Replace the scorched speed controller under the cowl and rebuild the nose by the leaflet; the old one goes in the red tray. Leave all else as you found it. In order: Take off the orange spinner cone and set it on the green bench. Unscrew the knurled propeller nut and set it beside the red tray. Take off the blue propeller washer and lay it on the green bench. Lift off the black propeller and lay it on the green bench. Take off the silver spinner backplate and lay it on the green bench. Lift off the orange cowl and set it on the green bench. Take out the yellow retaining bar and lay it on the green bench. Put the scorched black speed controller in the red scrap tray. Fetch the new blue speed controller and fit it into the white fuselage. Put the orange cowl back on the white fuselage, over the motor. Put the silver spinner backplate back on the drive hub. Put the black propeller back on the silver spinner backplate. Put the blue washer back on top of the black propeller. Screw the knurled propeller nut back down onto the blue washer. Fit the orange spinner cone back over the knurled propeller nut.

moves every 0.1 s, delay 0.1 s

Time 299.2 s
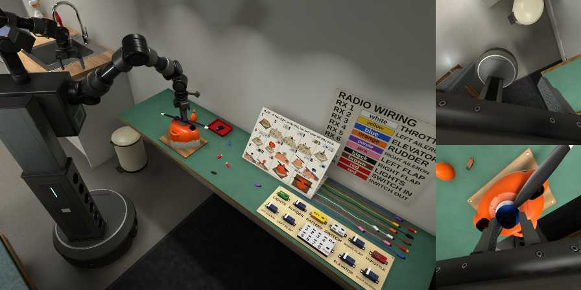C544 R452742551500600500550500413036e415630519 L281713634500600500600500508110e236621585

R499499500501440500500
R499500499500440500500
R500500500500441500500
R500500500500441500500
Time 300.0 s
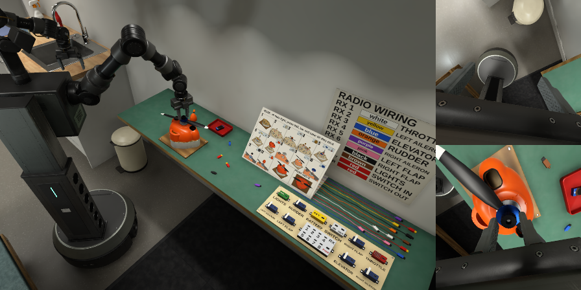C544 R452742551500600500578500562036e412625530 L281713634500600500600500508110e236621585

R500500500500455500464
R500500500500473501500
R500499500500490501500
hold
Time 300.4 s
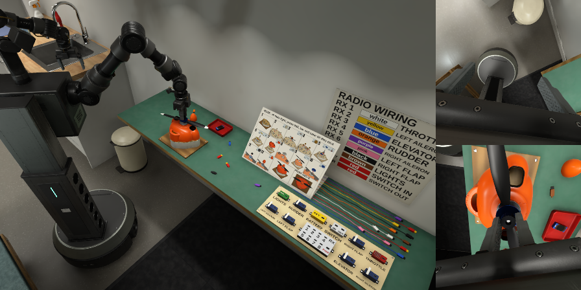C544 R452742551500600499536501593025e411623535 L281713634500600500600500508110e236621585

hold
hold
R500504500
R500507500500502500500
R500510500500508500500
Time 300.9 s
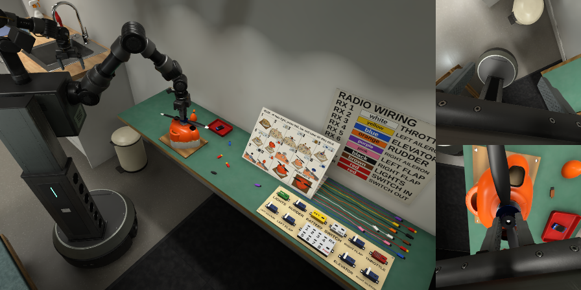C544 R452742551500600499536501593024e411624535 L280713634500600500600500508110e236621585

R500513500500518500500
R500512499500534501500
R500511499500549501500
R500510499500556501500
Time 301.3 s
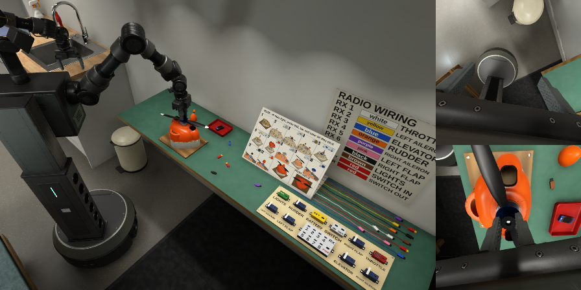C544 R452742551501600500559500581024e412625534 L280713634500600500600500508110e236621585

R500509499500557501500
R500509499500558501500
R500509499500558501500
R500509499500558501500
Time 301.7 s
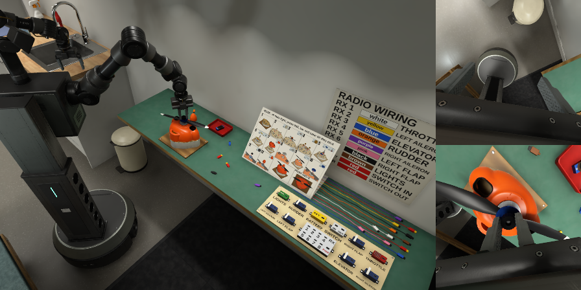C544 R452743551500600500599499513024e413627528 L280713634500600500600500508110e236621585

R499509499500558501500
R499509499500558501500
R499509499499557501500
R499509500499557501500
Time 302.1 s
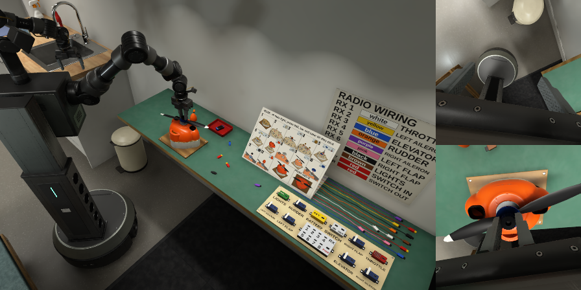C544 R452743551501600501576500435024e414629522 L280713634500600500600500508110e236621585

R499509500500558501500
R499509499500558501500
R499509499500558501500
R499509500500558501500
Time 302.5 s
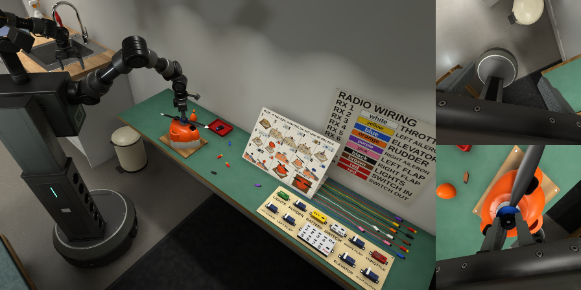C544 R453743551501600501505501400024e416632517 L280713634500600500600500508110e236621585

R499509500500558501500
R499509500500558501500
R499509500500556501500
R499507500500552501500
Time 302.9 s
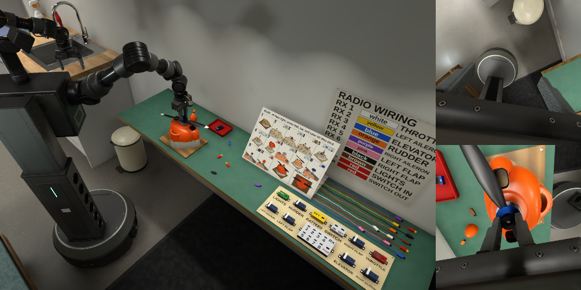C544 R452743551501600500429501429024e417636512 L280713634500600500600500508110e236621585

R499504500500544501500
R499502500500527501500
R499499501
R500499501
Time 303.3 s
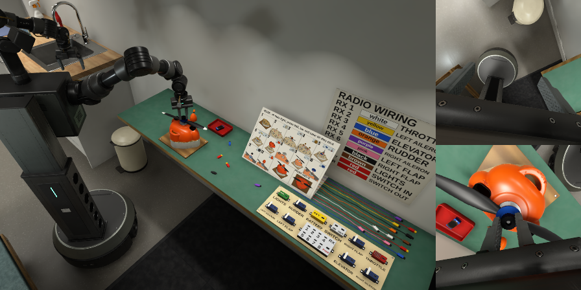C544 R452743551501600500401500483024e418638510 L281713634500600500600500508110e236621585

hold
hold
hold
R500503500
R500507500500501500500
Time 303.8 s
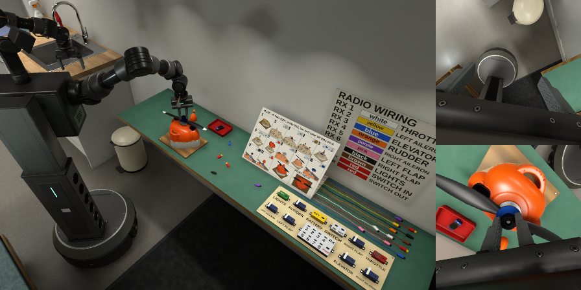C544 R452743551501600500401501483024e418638510 L281713634500600500600500508110e236621585

R500509500500507500500
R501512500500515501500
R501512500500528501500
R501510500500538501500
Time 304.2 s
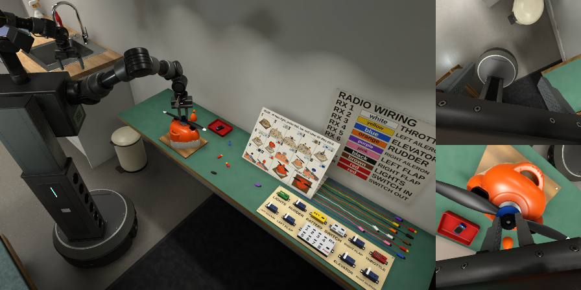C544 R452743551501600500400501498024e419639509 L280713634500600500600500508110e236621585

R500507500500540501500
R500503500500535501500
R500501500500521500500
R499498500499508500500
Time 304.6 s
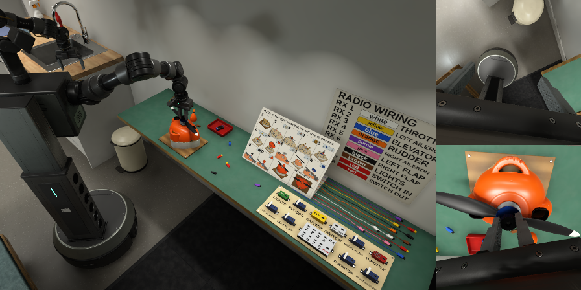C544 R452743551500600500412500548024e420642507 L280713634500600500600500508110e236621585

hold
R500498500500501500500
hold
hold
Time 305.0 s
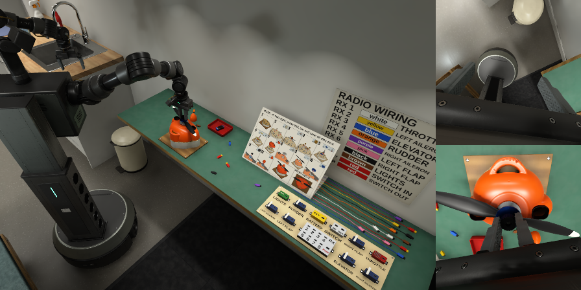C544 R452743551500600500414500551024e420642507 L281713634500600500600500508110e236621585

hold
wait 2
R499499500500497500500
R499499500500486500500
R500499500500473500500
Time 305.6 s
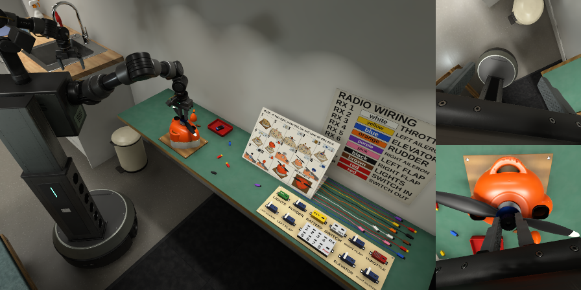C544 R452743551500600500413500550024e420642507 L281713634500600500600500508110e236621585

R500499500500466500500
R499499499500468500500
R499499500500480500500
R500499500500493500500
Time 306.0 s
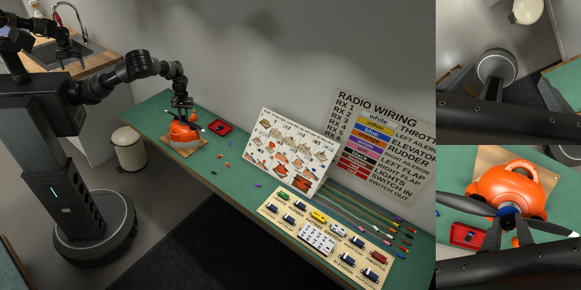C544 R452743551500600500400500509024e419640509 L281713634500600500600500508110e236621585

hold
hold
hold
R499499499500500500510
R499499499500500500507
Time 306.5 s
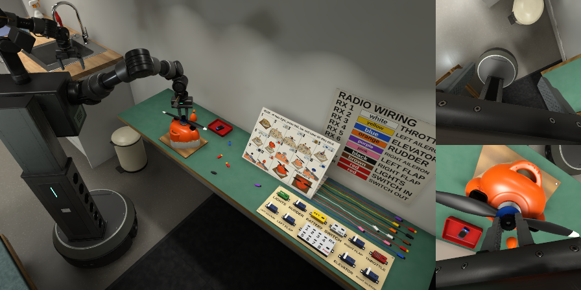C544 R452743551500600500400500503024e419640509 L281713634500600500600500508110e236621585

hold
hold
R500501500
R499502500
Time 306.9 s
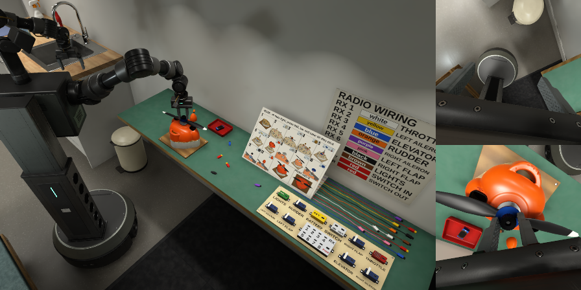C544 R452743551500600500400500503031e419639509 L281713634500600500600500508110e236621585

R499503500
R499504500
R500504500
R500503500
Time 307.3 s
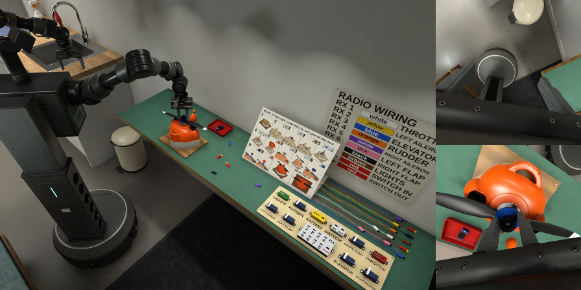C544 R452744551500600500400500503031e419640509 L281713634500600500600500508110e236621585

R500504500
R501505500
hold
R501506500
R501507501
hold
R501508500
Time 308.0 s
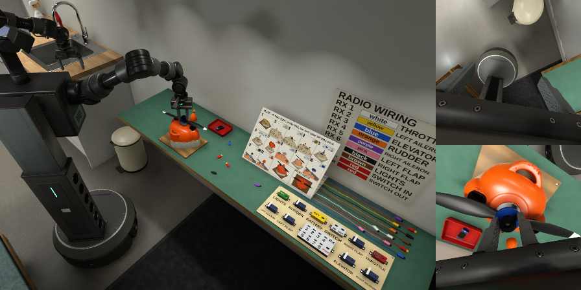C544 R452744551500600500400500503031e420640509 L280713634500600500600500508110e236621585

R501509500
R501509501500499501500
hold
R501510501
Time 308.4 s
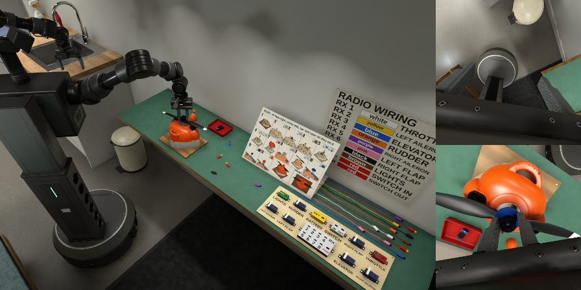C544 R452744551500600500400500502031e420641509 L280713634500600500600500508110e236621585

hold
R501509501
R501507501
R501505501
R500503500500500500500
R500500500
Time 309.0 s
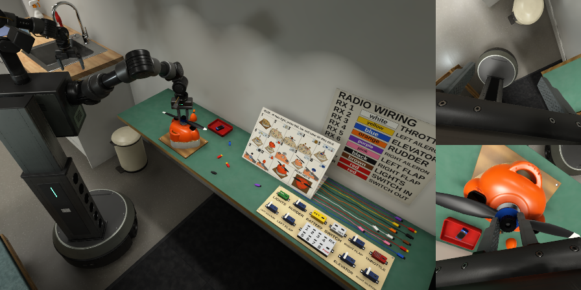C544 R452744551500600500400500502031e420641509 L280713634500600500600500508110e236621585

R500498500
R500497500
hold
hold
